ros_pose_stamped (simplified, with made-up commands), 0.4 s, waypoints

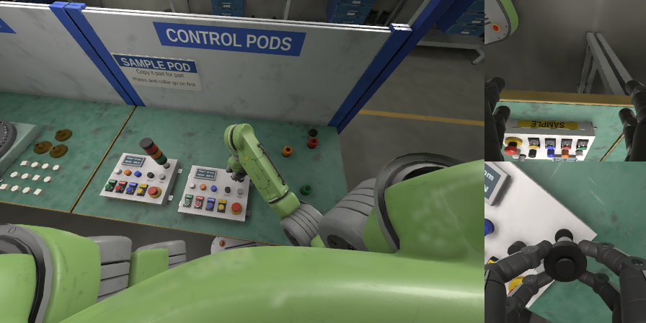R 379 -56 134, 0 -1 -100, 38 -93 1, 26, tips 19 -21 145, 18 21 145, -18 21 145, -18 -21 145. L 150 576 124, 31 -9 -95, 28 96 0, 126, tips 18 74 147, 18 -74 147, -18 -74 147, -18 74 147. Base. Head -10 62. Camera 94 -9 777, 46 -8 -88, -18 -98 0
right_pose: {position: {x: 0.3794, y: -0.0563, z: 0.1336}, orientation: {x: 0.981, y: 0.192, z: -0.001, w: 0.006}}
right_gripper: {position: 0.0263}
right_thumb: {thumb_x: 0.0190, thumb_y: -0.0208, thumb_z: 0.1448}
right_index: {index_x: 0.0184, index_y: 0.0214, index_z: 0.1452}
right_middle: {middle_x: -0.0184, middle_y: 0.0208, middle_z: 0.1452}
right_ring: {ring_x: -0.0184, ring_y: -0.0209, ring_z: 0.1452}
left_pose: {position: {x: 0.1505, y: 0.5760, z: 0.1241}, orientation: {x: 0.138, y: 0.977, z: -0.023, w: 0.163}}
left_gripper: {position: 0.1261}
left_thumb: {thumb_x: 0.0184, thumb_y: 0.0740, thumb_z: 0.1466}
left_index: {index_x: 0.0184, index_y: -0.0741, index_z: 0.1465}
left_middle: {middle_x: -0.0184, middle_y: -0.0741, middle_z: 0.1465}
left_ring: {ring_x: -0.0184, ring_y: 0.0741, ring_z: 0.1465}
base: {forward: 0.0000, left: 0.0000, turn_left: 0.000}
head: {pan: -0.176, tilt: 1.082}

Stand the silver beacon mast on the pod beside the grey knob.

right_pose: {position: {x: 0.3788, y: -0.0538, z: 0.1324}, orientation: {x: 0.981, y: 0.192, z: 0.000, w: 0.001}}
right_gripper: {position: 0.0118}
right_thumb: {thumb_x: 0.0182, thumb_y: 0.0086, thumb_z: 0.1297}
right_index: {index_x: 0.0184, index_y: -0.0203, index_z: 0.1202}
right_middle: {middle_x: -0.0184, middle_y: -0.0208, middle_z: 0.1201}
right_ring: {ring_x: -0.0184, ring_y: 0.0211, ring_z: 0.1202}
left_pose: {position: {x: 0.1508, y: 0.5756, z: 0.1241}, orientation: {x: 0.138, y: 0.977, z: -0.023, w: 0.163}}
